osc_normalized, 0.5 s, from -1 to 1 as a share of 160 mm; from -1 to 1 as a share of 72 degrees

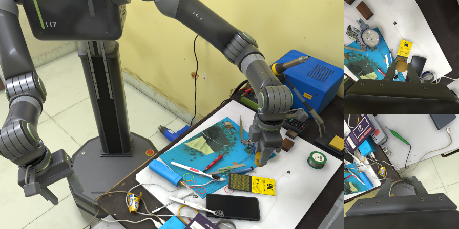R 602 42 165, 1 26 -96, 37 -90 -24, 57. L 463 566 136, 4 3 -100, 100 5 4, 32. Camera 1022 301 836, -72 1 -69, 1 100 0

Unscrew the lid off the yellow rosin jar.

[0.003, 0.153, -0.095, 0.177, -0.086, 0.196, -0.01, 0.391, -0.540, 0.064, 0.026, -0.018, -0.278, 1.00]
